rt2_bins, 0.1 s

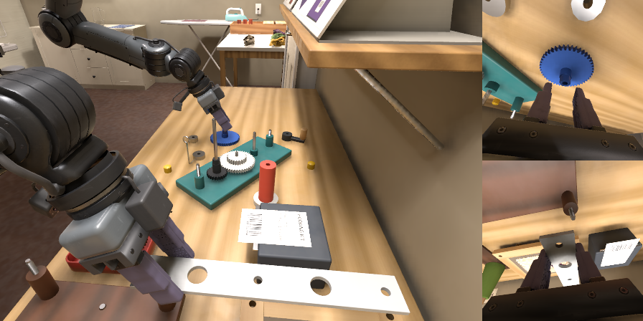R 326 -240 134, 42 0 -91, 0 100 0, 42. L 302 332 58, 48 13 -87, -26 96 0, 36. Base. Camera 422 -420 409, -8 84 -54, 100 9 0

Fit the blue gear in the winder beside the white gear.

0 128 128 128 128 128 128 169 128 128 128 128 128 128 157 128 128 128
